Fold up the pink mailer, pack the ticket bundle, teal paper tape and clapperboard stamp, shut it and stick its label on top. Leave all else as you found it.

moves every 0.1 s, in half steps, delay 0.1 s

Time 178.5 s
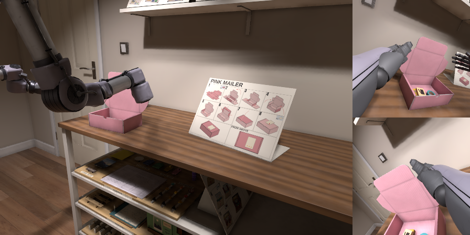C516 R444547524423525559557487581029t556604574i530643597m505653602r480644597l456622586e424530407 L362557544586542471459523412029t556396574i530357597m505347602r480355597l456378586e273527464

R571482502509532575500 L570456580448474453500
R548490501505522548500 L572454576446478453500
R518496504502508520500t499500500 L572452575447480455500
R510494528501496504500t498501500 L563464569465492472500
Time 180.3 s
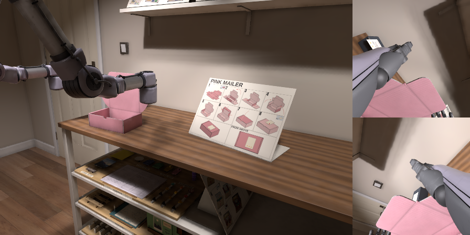C516 R453540542426489567566512575029t556604574i530643597m505653602r480644597l456622586e431524424 L397540572596488475474488404029t556396574i530357597m505347602r480355597l456378586e312523489

hold
hold
R496498507500498500500 L509500499
R491496514 L518500497500498500500
R489500509500498500500 L517502493
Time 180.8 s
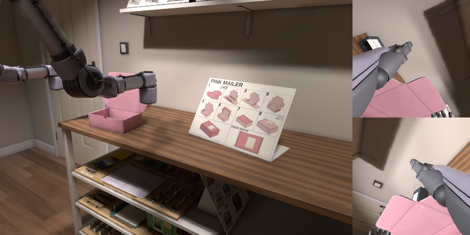C516 R453540543426489566565512575029t556604574i530643597m505653602r480644597l456622586e431524425 L398540572596489475474488404029t556396574i530357597m505347602r480355597l456378586e312523489

R484506497 L509504484
R479508487501502503500 L500508475498498499500l500500499
R477506482501504504500 L497508470497496497500
R469506479502506507500 L499506464496494494500
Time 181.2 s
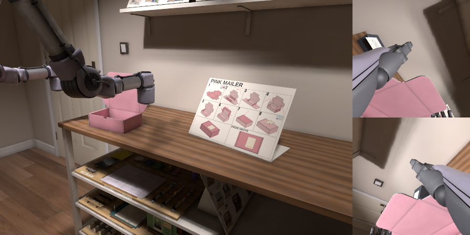C516 R450541543426488566565512575029t556604574i530643597m505653602r480644597l456622585e428525425 L400541569596488476475488404029t556396574i530357597m505347602r480355597l456378585e313525485

R461504479503508509500 L504504457492492493500
R451504482504512512500 L512504451490490491500l500499500
R446504486504512512500 L521504448493488489500l500501502
R447506495503510509500l501498503 L528506453494488492500
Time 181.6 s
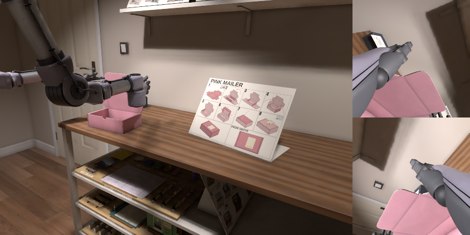C516 R443542539431485571570514570029t556604574i530643597m505653602r480644597l455624583e419529417 L400542562597485483481485403029t556396574i530357597m505347602r480355597l455375582e312529474

R451506503502510507500 L530506459497490495500l501503504
R457506509501506503500l500498502 L531506470499494497500l501503504
R465506511500504500500l500499501 L528506478500496500500
R479504508 L522504484
